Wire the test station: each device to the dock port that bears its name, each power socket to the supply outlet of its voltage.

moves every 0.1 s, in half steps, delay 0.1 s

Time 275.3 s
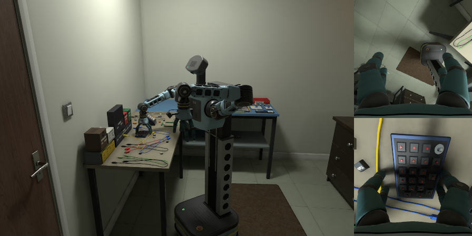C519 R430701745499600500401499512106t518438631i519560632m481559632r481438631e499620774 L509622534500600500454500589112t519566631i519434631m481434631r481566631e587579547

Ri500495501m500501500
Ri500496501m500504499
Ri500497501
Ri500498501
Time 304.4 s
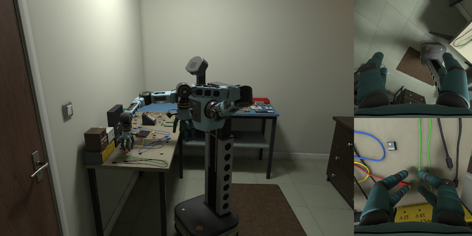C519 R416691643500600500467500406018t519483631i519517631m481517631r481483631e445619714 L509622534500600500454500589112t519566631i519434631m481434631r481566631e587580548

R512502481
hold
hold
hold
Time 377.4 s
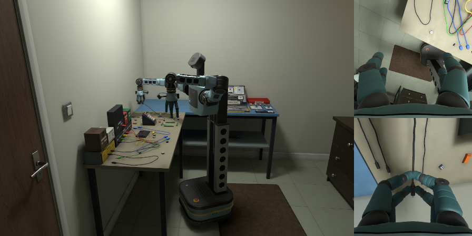C519 R411668864500600500471500404000t519495628i519505628m481510630r481490630e488614847 L493622624500600500471500596112t519566631i519434631m481434631r481566631e572579622

R502426487504504514500
R499424487504504514500
R498420485505506516500
R498418485505506516500
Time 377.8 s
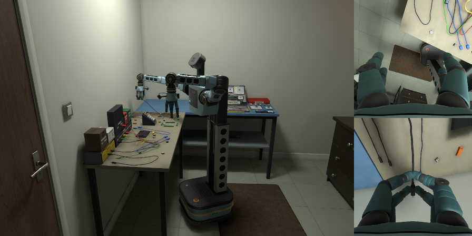C519 R410657863493600502469500405000t519495628i519505628m481510630r481490630e491612850 L493622624500600500471500596112t519566631i519434631m481434631r481566631e572579622

R498408485506506517500
R495396484507506519500
R493376481509508523500
R492360479511508526500
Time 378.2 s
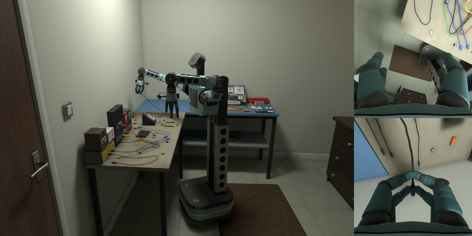C519 R408639861481598507465500406000t519495628i519505628m481510630r481490630e493610850 L493622624500600500471500596112t519566631i519434631m481434631r481566631e572579622

R494350478513508532500e481460481
R496348482516508537500
R497346483518508541500
R499346487519506542500
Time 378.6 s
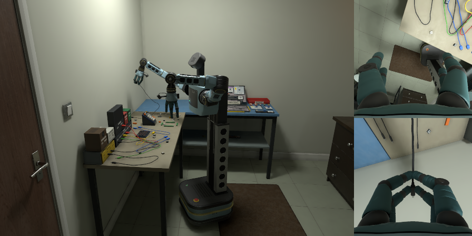C519 R405613858464592516460500408000t519495628i519505628m481510630r481490630e492605849 L493622624500600500471500596112t519566631i519434631m481434631r481566631e572579622

R496346486519504542500
R494348487521506541500
R494348487522506543500
R494348487523506545500e487452471
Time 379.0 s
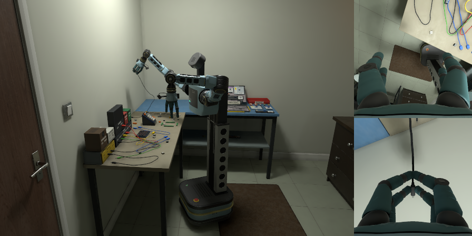C519 R404586857444578527457500410000t519495628i519505628m481510630r481490630e490598846 L493622624500600500471500596112t519566631i519434631m481434631r481566631e572579622

R496348490525504548500
R500348493526502550500
R503352493527500552500
R508356490526498550500
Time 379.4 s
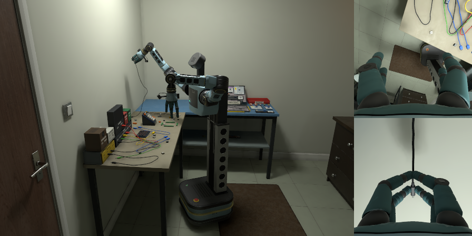C519 R402563856428559536455500411000t519495628i519505628m481510630r481490630e490591842 L493622624500600500471500596112t519566631i519434631m481434631r481566631e572579622

R518360480523498545500
R528366469519498538500
R536372455515494533500e499460472
R538380446516492530500e502462473
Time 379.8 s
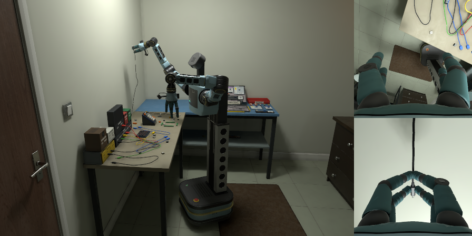C519 R405535853414531542456500410000t519495628i519505628m481510630r481490630e490585839 L493622624500600500471500596112t519566631i519434631m481434631r481566631e572579622

R537394438513488529500e504472479
R535408431513486529500
R536420424512484528500
R540426417510482524500
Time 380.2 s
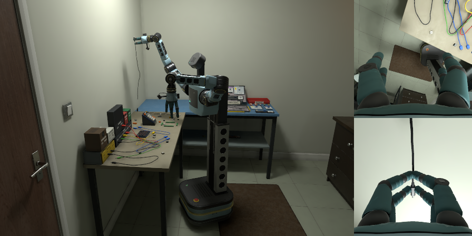C519 R409518844409515538462500408000t519495628i519505628m481510630r481490630e491579835 L493622624500600500471500596112t519566631i519434631m481434631r481566631e572579622

R551432403505480516500
R561436390502478508500
R563446377502476503500
R558458368501472502500e501468464
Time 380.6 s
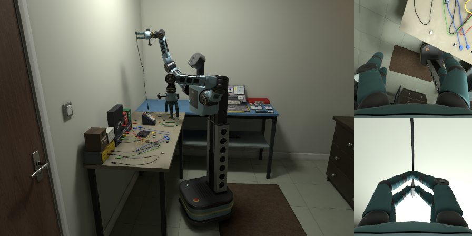C519 R418505826404504526474500403000t519495628i519505628m481510630r481490630e491574831 L493622624500600500471500596112t519566631i519434631m481434631r481566631e572579622

R549476358500468500500
R543490352500464500500
R539498345500460500500
R538502343500460500500
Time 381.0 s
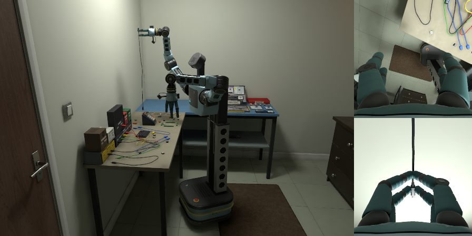C519 R425500804401503511489500401000t519495628i519505628m481510630r481490630e492568825 L493622624500600500471500596112t519566631i519434631m481434631r481566631e572579622

R538502343500460500500e482494467
R535504347500460500500e484496466
R529504360500462500500
R521506374500464500500
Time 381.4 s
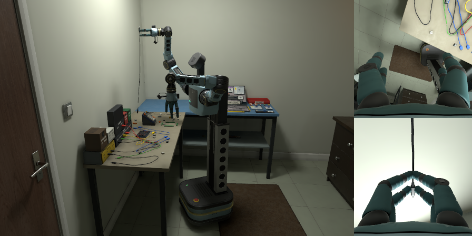C519 R432501774401503485515500401000t519495628i519505628m481510630r481490630e490566818 L493622624500600500471500596112t519566631i519434631m481434631r481566631e572579622

R511506392500468500500
R508506406500472500500
R506508414500476500500
R506506419500476500500
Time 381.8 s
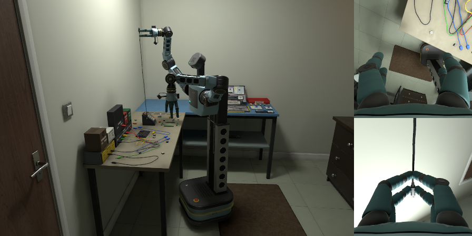C519 R433502756406503467533500405000t519495628i519505628m481510630r481490630e488565811 L493622624500600500471500596112t519566631i519434631m481434631r481566631e572579623

R506506419500478500500
R505504424500478500500
R505504436500482500500
R506504452501486502500
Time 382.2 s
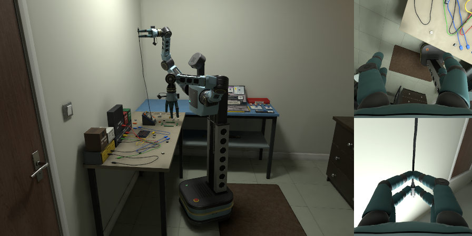C519 R434503742411504456545500410000t519495628i519505628m481510630r481490630e486565806 L493622624500600500471500596112t519566631i519434631m481434631r481566631e572579623

R506502471
hold
R504500495500498500500
hold
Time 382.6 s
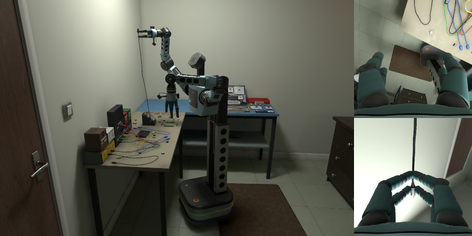C519 R434503737413503452548501413000t519495628i519505628m481510630r481490630e485565803 L493622624500600500471500596112t519566631i519434631m481434631r481566631e572579623

hold
hold
hold
hold
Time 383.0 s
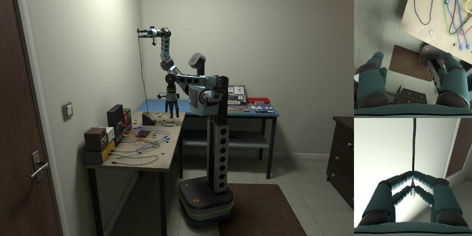C519 R434503737413503451549500413000t519495628i519505628m481510630r481490630e485565803 L493622624500600500471500596112t519566631i519434631m481434631r481566631e572579623

R504502500
R506502501e494508513 B501501500
R507500503 B501503500
R505500504 B501504500
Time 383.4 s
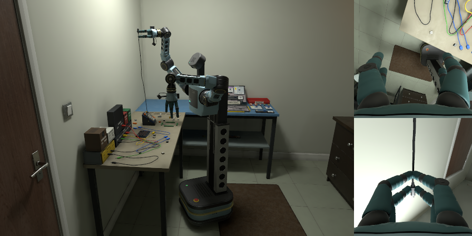C519 R434503738413503451549500413000t519495628i519505628m481510630r481490630e485565803 L493622624500600500471500596112t519566631i519434631m481434631r481566631e572579622

R508500505 B502504500
R508500509 B502504500
R504500514 B502505500
R503500517 B502506500
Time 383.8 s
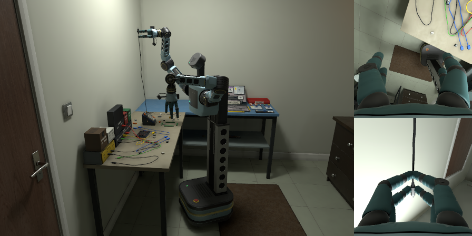C519 R434503737413503451549501413000t519495628i519505628m481510630r481490630e485565803 L493622622500600500471500596112t519566631i519434631m481434631r481566631e572579621

R508500516 B503507500
R507500515 B504508500
R508500516 B504509500
R505500520 B504509500
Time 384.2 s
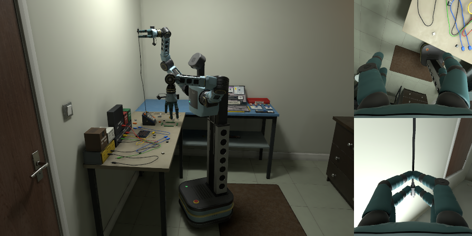C519 R434503737413503451549500413000t519495628i519505628m481510630r481490630e485566802 L493622619500600500471500596112t519566631i519434631m481434631r481566631e572579617

R507500524 B504510500
R508500528 L506500499 B504511501
R508500528 B504511501
R508500525 B505511500
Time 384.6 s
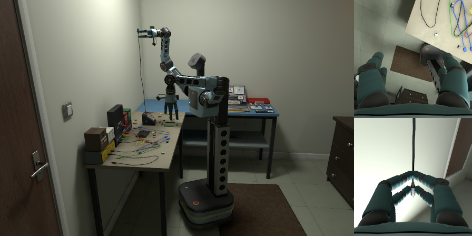C519 R434503737413503451549500413000t519495628i519505628m481510630r481490630e485566800 L493622614500600500471500596112t519566631i519434631m481434631r481566631e572579613

R508500528 B506512500
R505502532 B506513500
R506502534 B505513500
R509500534 B506514500
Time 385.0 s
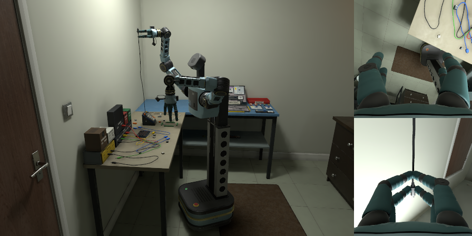C519 R434503737413503451549500413000t519495628i519505628m481510630r481490630e484568798 L492622608500600500471500596112t519566631i519434631m481434631r481566631e571579607

R511498538 B506514500
R509500537 B506515500
R506500536 B506515500
R507500538500502500500 B507515500
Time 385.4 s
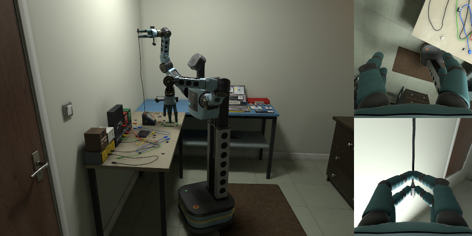C519 R434503737413503451549500413000t519495628i519505628m481510630r481490630e484569795 L491622601500600500471500596112t519566631i519434631m481434631r481566631e570579601

R508500540 B507515500
R508500540 B507516501
R511500540e502516529 B506516501
R511500538 B506516500
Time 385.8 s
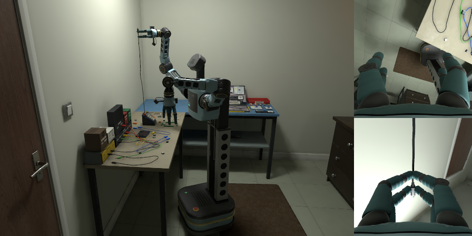C519 R434503737413503452549500413000t519495628i519505628m481510630r481490630e483571791 L490622594500600500471500596112t519566631i519434631m481434631r481566631e570579594

R511500540 B507516500
R510500543 B507517500
R506500544 B507517500
R506500541 B507516500
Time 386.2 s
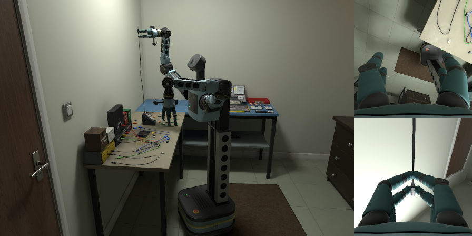C519 R434503737413503451549500413000t519495628i519505628m481510630r481490630e484572788 L490622587500600500471500596112t519566631i519434631m481434631r481566631e569579586

R511500540 B507516500
R510500543 B507516500
R511500540 B507516500
R508500540 B507516501
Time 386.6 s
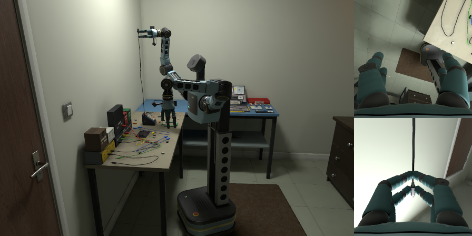C519 R434503737413503451549500413000t519495628i519505628m481510630r481490630e484573783 L489622579500600500471500596112t519566631i519434631m481434631r481566631e568579579

R508500540 B507516501
R510500539 B506516500
R510500539 B506515500
R510500539 B506515500
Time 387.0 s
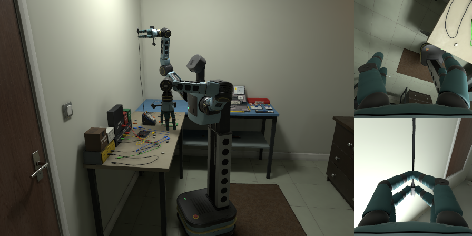C519 R434503737413503451549500413000t519495628i519505628m481510630r481490630e484575778 L489622572500600500471500596112t519566631i519434631m481434631r481566631e568579571

R509500537 B506514500
R508500535 B506514500
R506500534 B506514500
R508500533 B506513500
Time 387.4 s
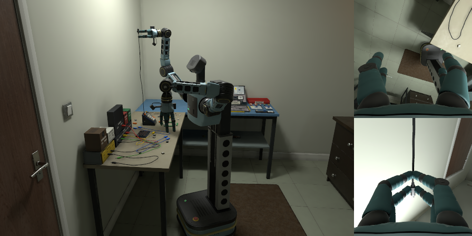C519 R434503737413503451549500413000t519495628i519505628m481510630r481490630e485575774 L488622565500600500471500596112t519566631i519434631m481434631r481566631e567579565

R509500530 B505512500
R510500531 B505512501
R508500533 B505512501
R508500528 B505511500
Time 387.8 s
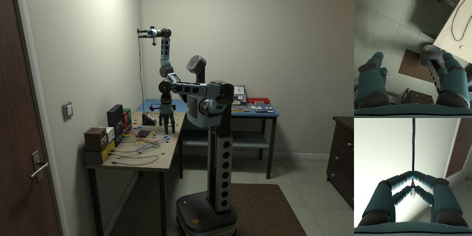C519 R434503737413503451549500413000t519495628i519505628m481510630r481490630e485576769 L488622559500600500471500596112t519566631i519434631m481434631r481566631e567579559

R506500522e506508513 B504510500
R506500522 B504510500
R507498524 B504509500
R508500521 B504508500
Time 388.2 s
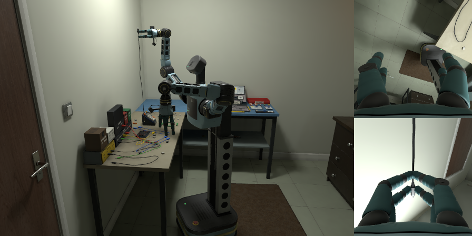C519 R434503737413503451549500413000t519495628i519505628m481510630r481490630e486576766 L487622554500600500471500596112t519566631i519434631m481434631r481566631e566579554

R506500517 B503507500
R506500517 B503507500
R507500515 B502506500
R507500512 B502505500
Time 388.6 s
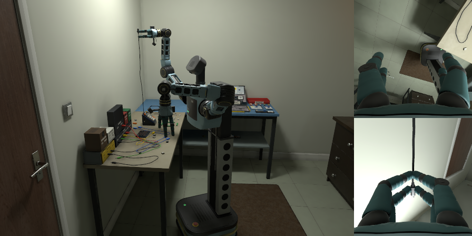C519 R434503737413503451549500413000t519495628i519505628m481510630r481490630e486576763 L487622551500600500471500596112t519566631i519434631m481434631r481566631e566579550

R508500509 B502504500
R507500507 B502504500
R503500505
B500502500
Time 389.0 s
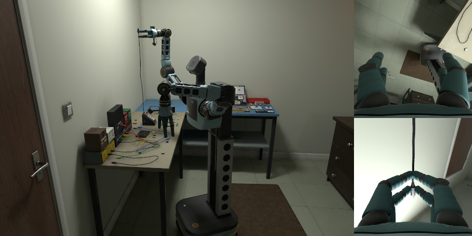C519 R434503737413503451549500413000t519495628i519505628m481510630r481490630e487576762 L487622549500600500471500596112t519566631i519434631m481434631r481566631e566579548

R506500501
hold
hold
hold
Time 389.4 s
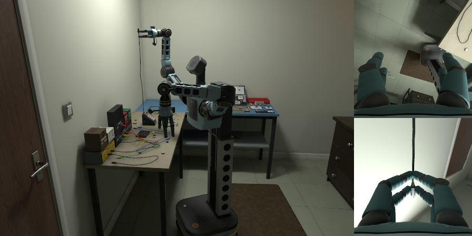C519 R435503738413503451549500413000t519495628i519505628m481510630r481490630e487576761 L487622549500600500471500596112t519566631i519434631m481434631r481566631e566579548

hold
hold
hold
R505500485500504500500 L504502500
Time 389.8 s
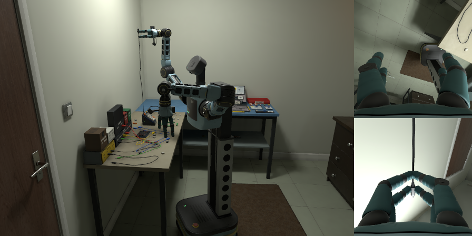C519 R434503738413503451549500413000t519495628i519505628m481510630r481490630e487576761 L487622549500600500471500596112t519566631i519434631m481434631r481566631e566579548

R505500469500508500500
R502500445500512500500
R502500426500516500500
R502500415500516500500
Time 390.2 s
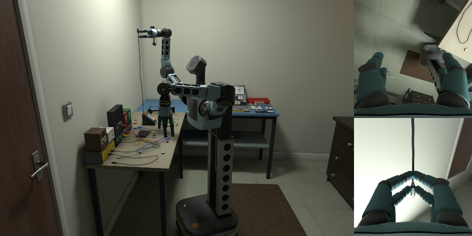C519 R434503732410503456544500410000t519495628i519505628m481510630r481490630e486576761 L487622549500600500471500596112t519566631i519434631m481434631r481566631e566579548

R499500411500516500500
R488500416500508500500
R476500419500500500500 L506502499
R464502414500494500500
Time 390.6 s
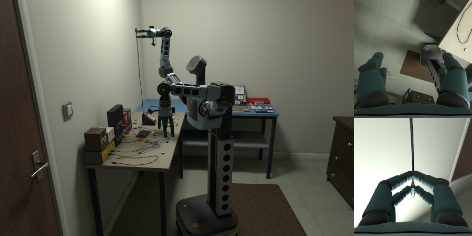C519 R432503718407504463537500407000t519495628i519505628m481510630r481490630e484574756 L487622549500600500471500596112t519566631i519434631m481434631r481566631e566579548

R459504403
R462518392502500499500e472500466
R468534386502508496500e475502466 L507502496
R471550388503514493500
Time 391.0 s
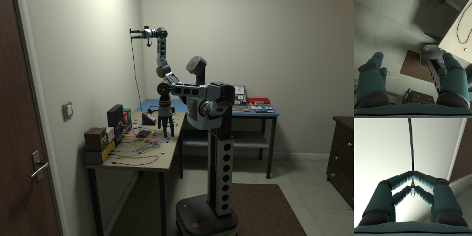C519 R425505702408505462538500407000t519495628i519505628m481510630r481490630e480572749 L486622549500600500471500596112t519566631i519434631m481434631r481566631e566579548

R471560391503514493500
R464556400503508493500
R459546410501498494500
R455528419502490496500
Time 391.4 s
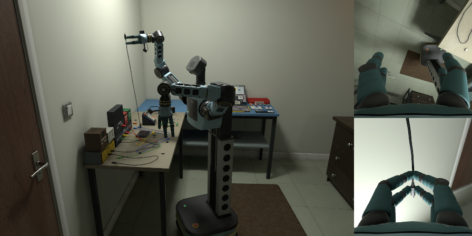C519 R420513685405508469531500405000t519495628i519505628m481510630r481490630e476572742 L487622549500600500471500596112t519566631i519434631m481434631r481566631e566579548

R457516430501488497500
R463520443501490497500
R469534458501492497500
R475550471501494494500
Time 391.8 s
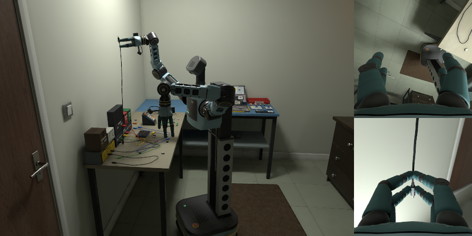C519 R411517673407511464536500407000t519495628i519505628m481510630r481490630e473572735 L487622549500600500471500596112t519566631i519434631m481434631r481566631e566579548

R478560479503496493500
R482556485505498492500
R487546487505500492500e487522510
R496542490505500490500e492516510
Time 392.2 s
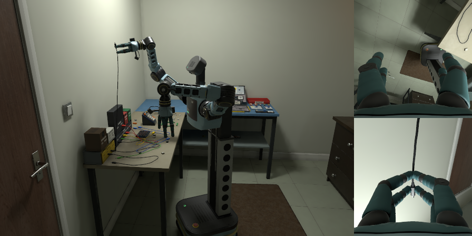C519 R407526669409515462539500408000t519495628i519505628m481510630r481490630e469577736 L487622549500600500471500596112t519566631i519434631m481434631r481566631e566579548

R506546494505500485500
R517566497510498478500
R529588498512496469500
R547608497516494465500
